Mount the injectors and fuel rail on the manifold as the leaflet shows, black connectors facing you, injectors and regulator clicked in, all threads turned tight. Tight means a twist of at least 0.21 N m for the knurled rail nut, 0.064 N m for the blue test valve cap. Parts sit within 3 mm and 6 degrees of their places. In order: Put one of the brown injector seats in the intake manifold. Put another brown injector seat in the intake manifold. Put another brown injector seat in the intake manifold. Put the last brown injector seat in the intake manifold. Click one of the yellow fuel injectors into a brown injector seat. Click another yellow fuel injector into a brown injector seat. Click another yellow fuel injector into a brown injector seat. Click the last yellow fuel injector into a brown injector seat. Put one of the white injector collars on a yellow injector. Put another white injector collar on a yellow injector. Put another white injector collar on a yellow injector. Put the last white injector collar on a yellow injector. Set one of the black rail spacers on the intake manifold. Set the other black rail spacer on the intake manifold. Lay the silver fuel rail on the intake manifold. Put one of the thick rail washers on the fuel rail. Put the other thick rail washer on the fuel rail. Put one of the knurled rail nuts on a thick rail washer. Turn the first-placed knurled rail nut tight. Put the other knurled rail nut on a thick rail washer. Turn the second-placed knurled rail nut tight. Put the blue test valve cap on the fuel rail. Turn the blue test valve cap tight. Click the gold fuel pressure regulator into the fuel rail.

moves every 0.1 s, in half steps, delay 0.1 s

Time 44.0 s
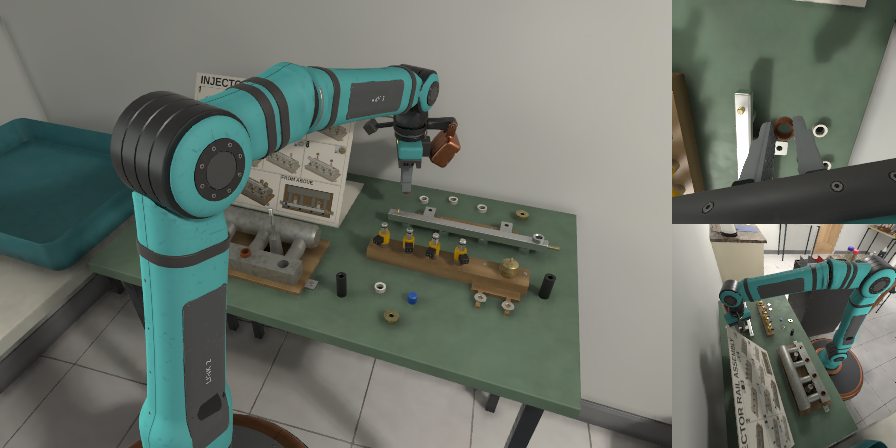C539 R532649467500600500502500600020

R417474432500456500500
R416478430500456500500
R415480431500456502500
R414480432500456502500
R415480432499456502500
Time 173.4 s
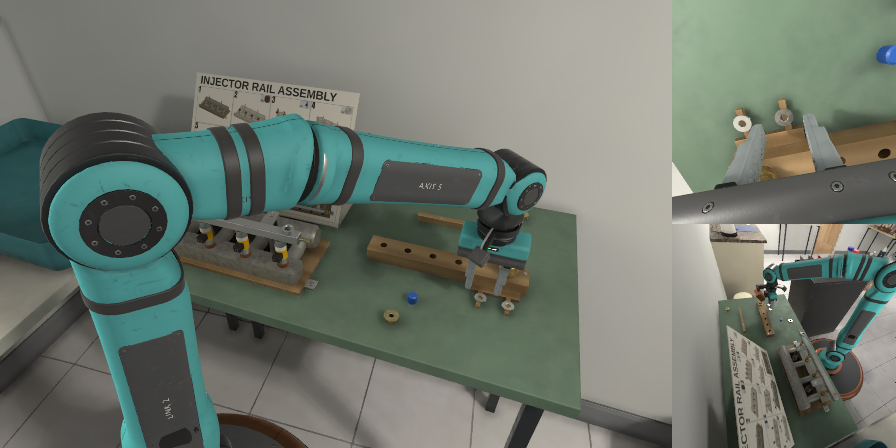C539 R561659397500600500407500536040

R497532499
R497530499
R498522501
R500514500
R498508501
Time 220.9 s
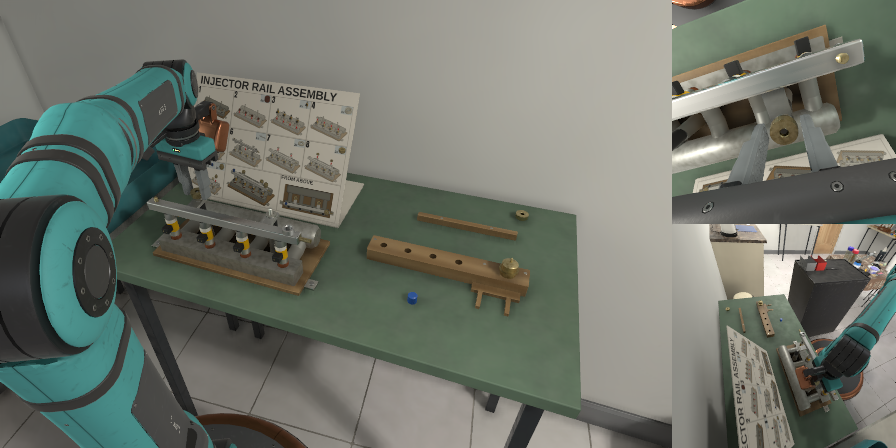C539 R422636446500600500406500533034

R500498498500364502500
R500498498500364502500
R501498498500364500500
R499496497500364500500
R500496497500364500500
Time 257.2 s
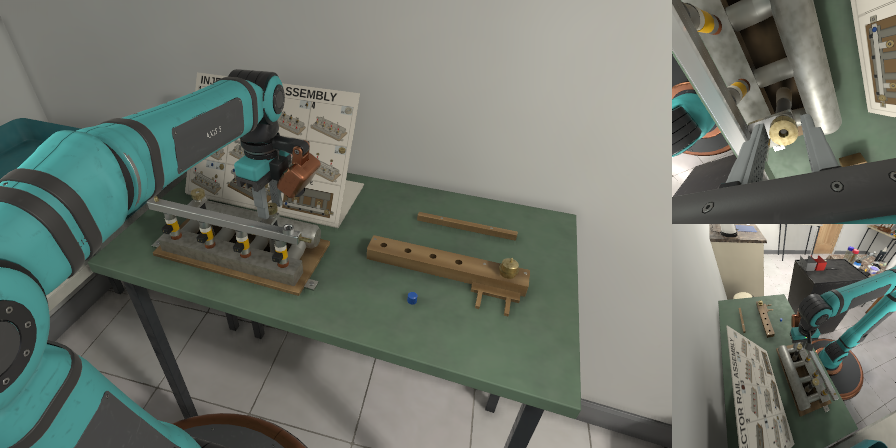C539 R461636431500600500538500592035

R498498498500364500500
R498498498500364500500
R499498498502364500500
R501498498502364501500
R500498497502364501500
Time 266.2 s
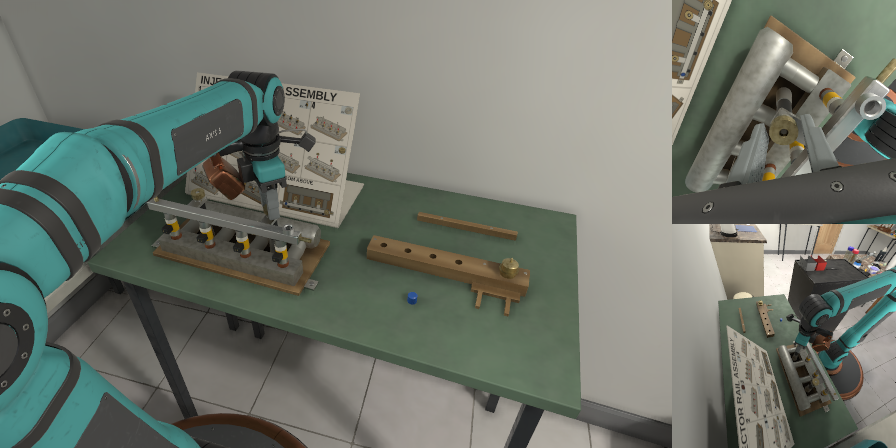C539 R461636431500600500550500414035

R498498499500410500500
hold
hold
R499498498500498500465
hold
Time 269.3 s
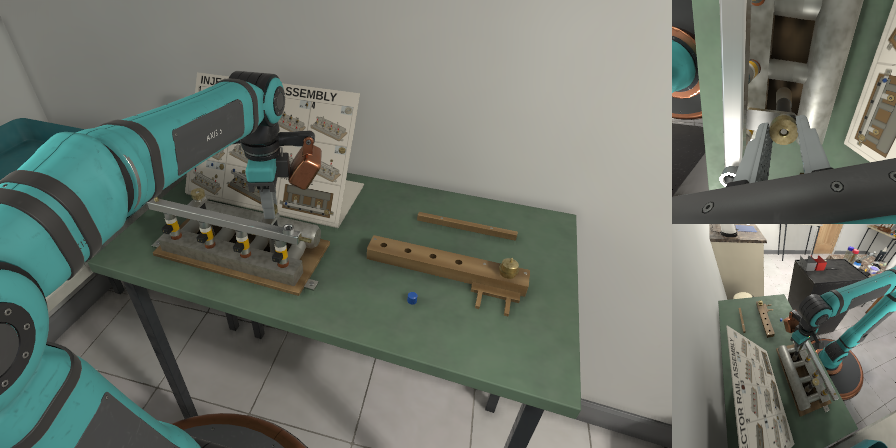C539 R462636431500600500511500599026

R498496498500636500500
R497496499500636500500
R497496500500638500500
R499496499500638500500
R498496499500628500500
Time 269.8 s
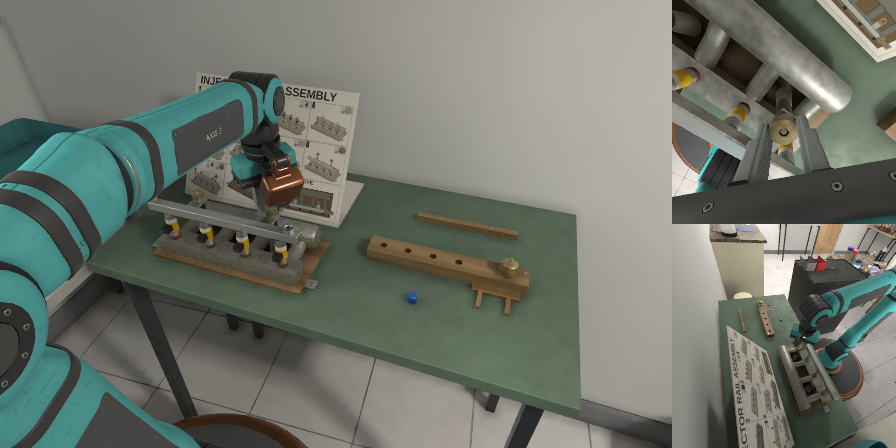C539 R462637431500600500592500540026

R498496499500590500500
hold
R498496500500514500500
hold
hold
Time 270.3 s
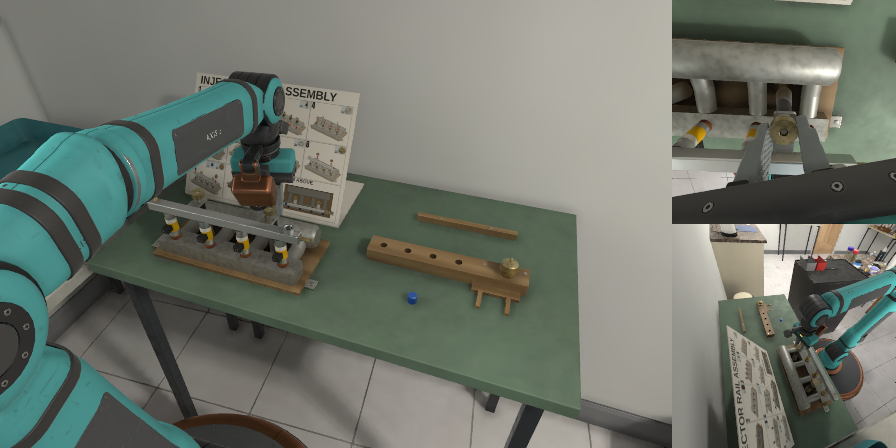C539 R461637431500600500600500491026

R498498498500498500510
R498498498500492500508
R498498498500454500500
R500498500500410500500
R500498500500378500500
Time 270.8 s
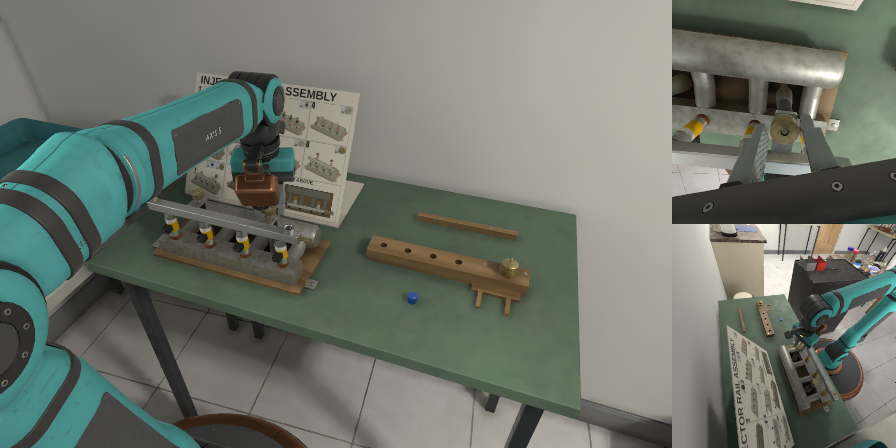C539 R461637431500600500600500505034

R500498498500366500500
R499498497500366500500
R499498497500364500500
R499498499500366500500
R499498498500364500500
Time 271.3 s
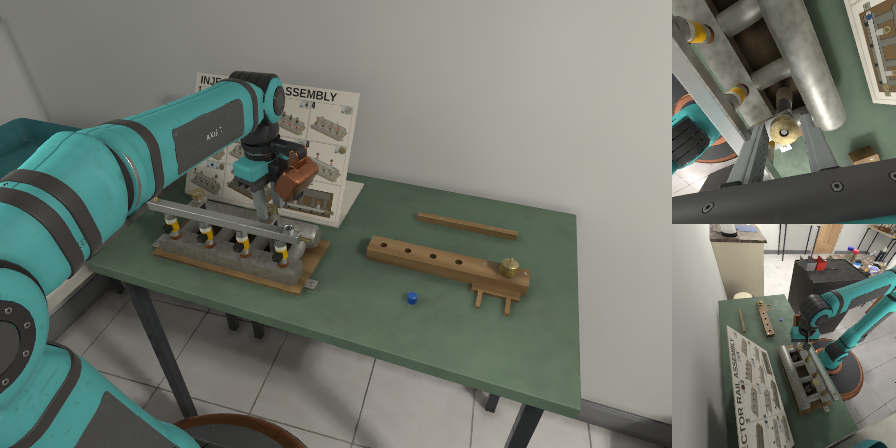C539 R462637431500600500549500587034

R497498499501366502500
R498498498500366502500
R498498498502366500500
R500498498502364500500
R499498497502364501500
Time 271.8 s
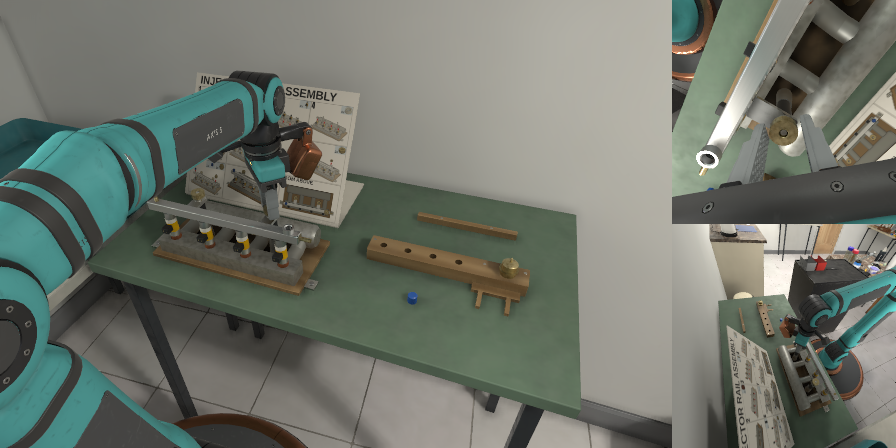C539 R461637431500600500450500587034

R498498499500366500500
R499498499500366500500
R499498498500366500500
R499498498501364502500
R500498498500364502500
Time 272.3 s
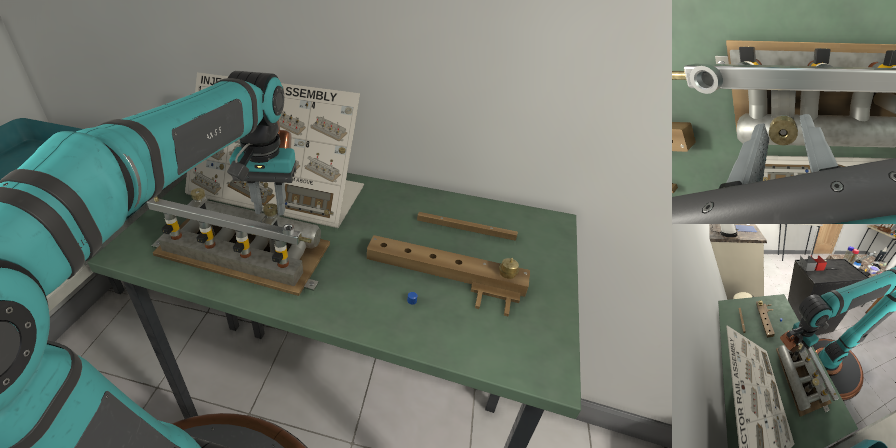C539 R461637431500600500400500502034

R500498498500366502500
R501498498500366500500
R498498499502366501500
R498498499502364501500
R499498498500364500500
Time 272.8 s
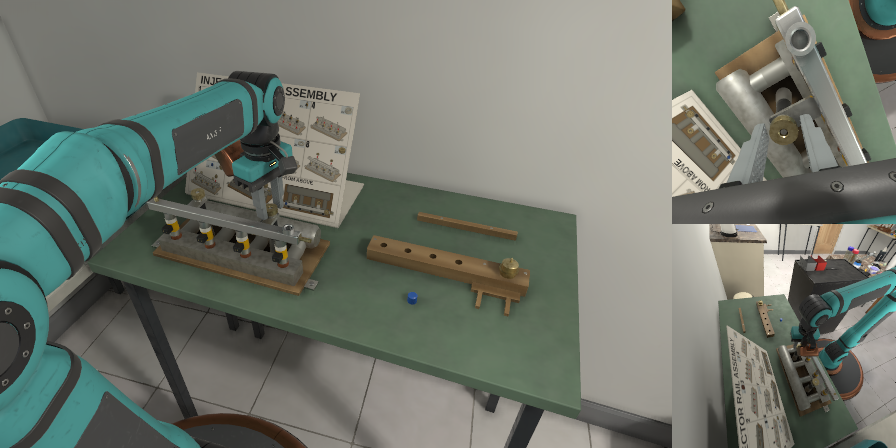C539 R461637431500600500447500415034

R499498498500366500500
R500498498500366500500
R500498498500366500500
R498498498500364500500
R498498499500372500500
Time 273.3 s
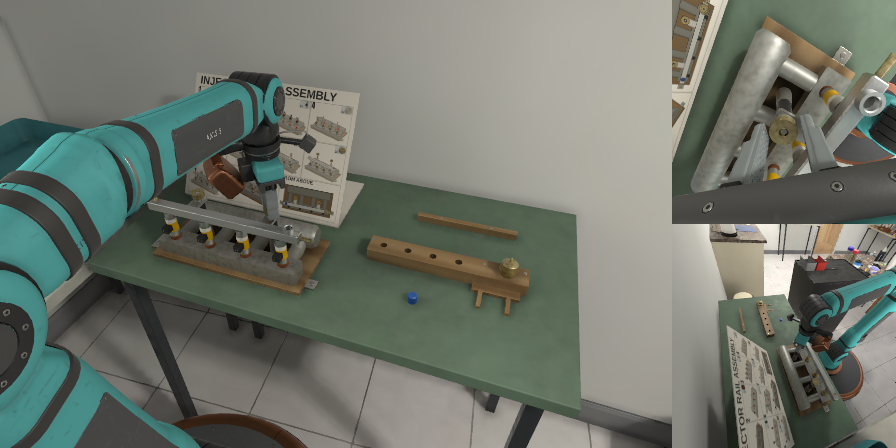C539 R461637431500600500546500411034

R498498499500410500500
hold
hold
R499498498500498500465
hold
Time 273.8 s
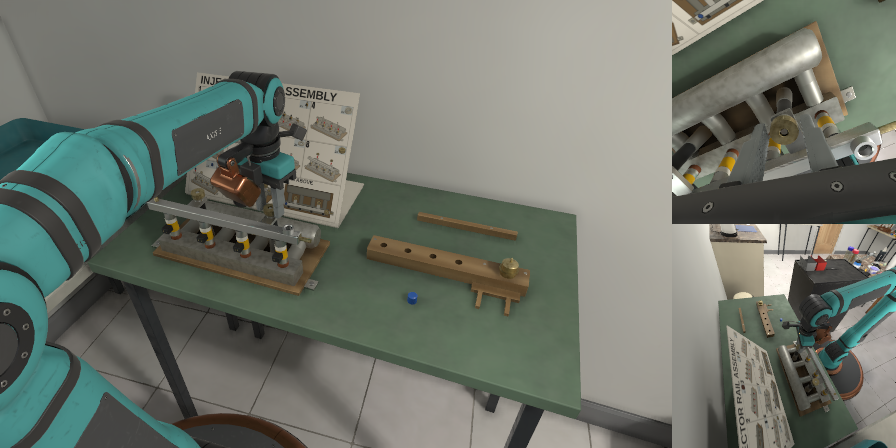C539 R461637431500600500583500444031

hold
hold
R499498498500508500500
R499498498500546500500
R499498498499590498500
R499498498499622498500
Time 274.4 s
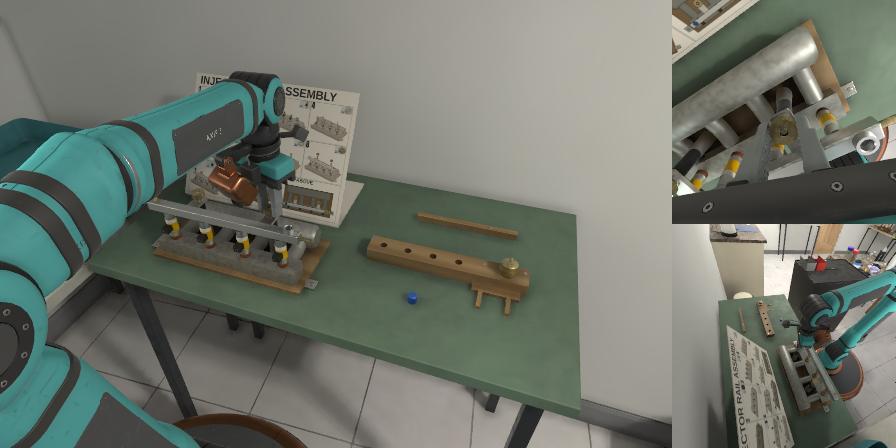C539 R461637431500600500574500433027

R499498499499632499500
R498498499500634500500
R499498497500634500500
R498498498500634500500
R498498498500634500500
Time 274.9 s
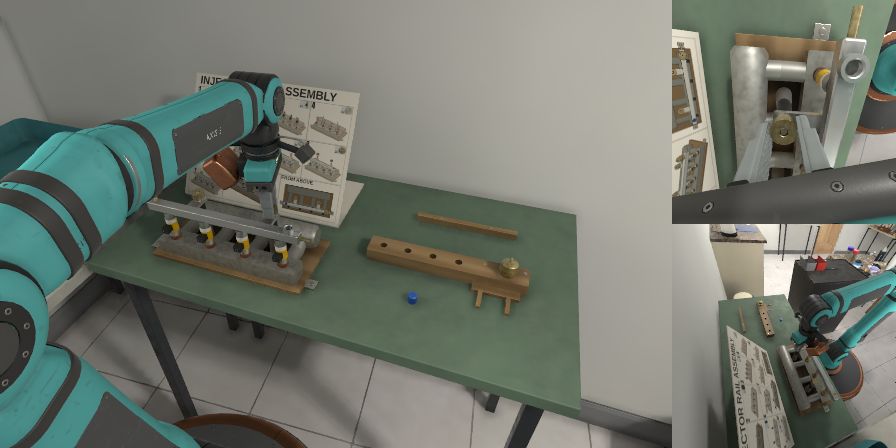C539 R461637431500600500483500401027

R499498498500634500500
R499498498500634500500
R499498498500634500500
R498498499500634500500
R499498497500634500500
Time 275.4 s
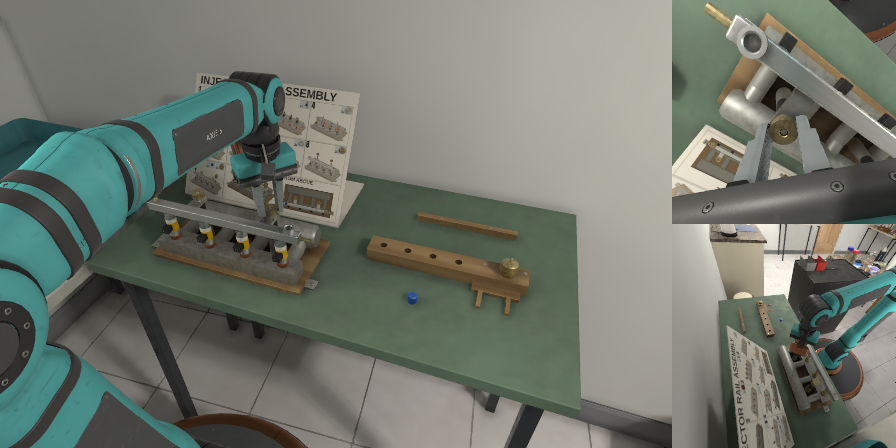C539 R461637431500600500407500463027

R499498498500634500500
R498498498500634500500
R498498498500634500500
R497498499500634500500
R499498498500634500500
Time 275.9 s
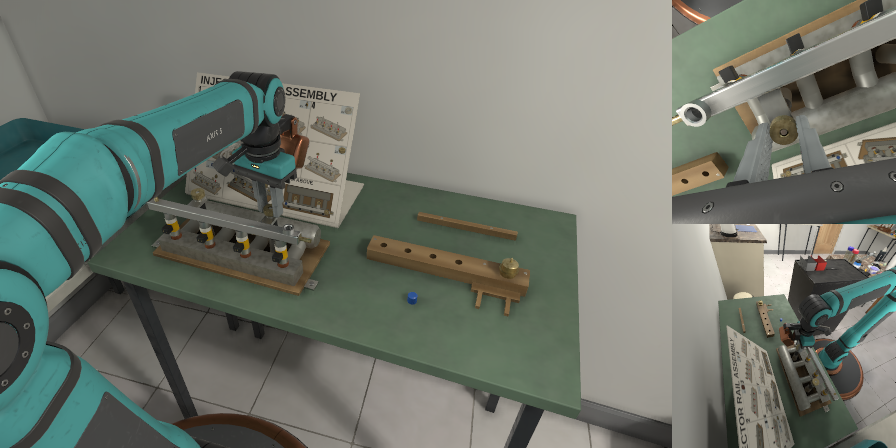C539 R462637431500600500420500560027

R499498499500634500500
R498498499498634499500
R499498497498636499500
R498498498498636500500
R498498498498634500500
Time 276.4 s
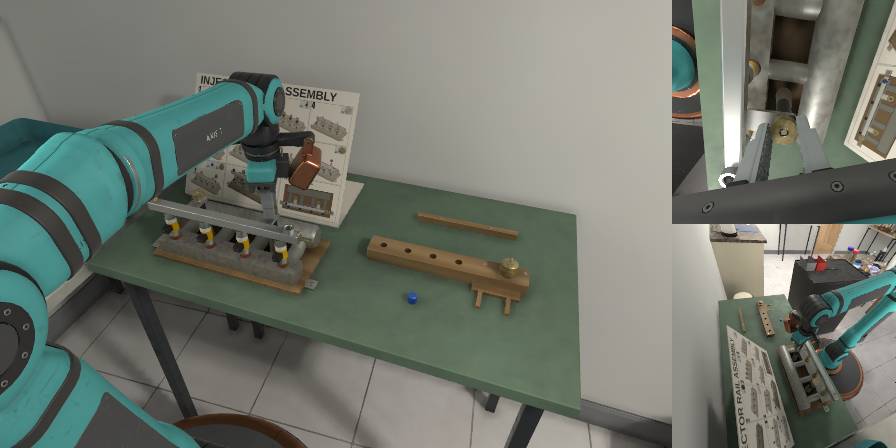C539 R462637431500600500511500599027

R498498498498634500500
R497498499498634501500
R499496498500634500500
R499496499500636500500
R498496499500630500500
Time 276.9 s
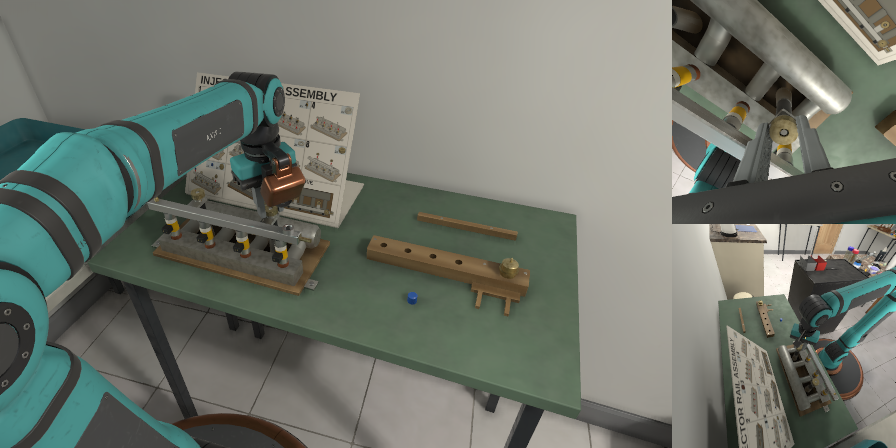C539 R461637431500600500590500543027

R499498497500592500500
R498498498
hold
hold
hold
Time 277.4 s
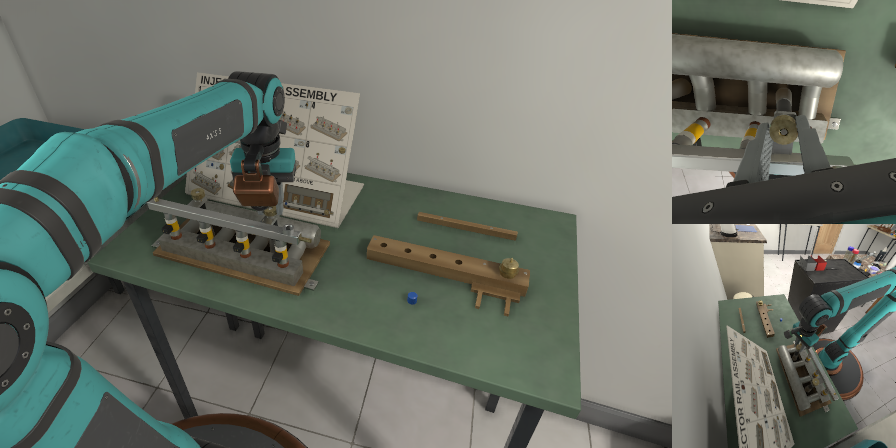C539 R461637431500600500600500495026

R498498498500502500516
hold
hold
hold
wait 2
R500486498500500500494
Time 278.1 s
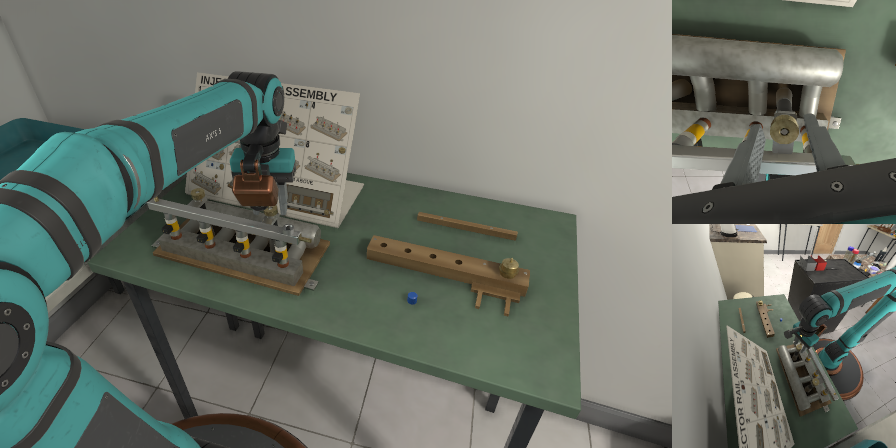C539 R461637431500600500600500494042

R500472498
R508458496500494500500
R517454491500488500500
R537464480500478500500
R553476472500468500500
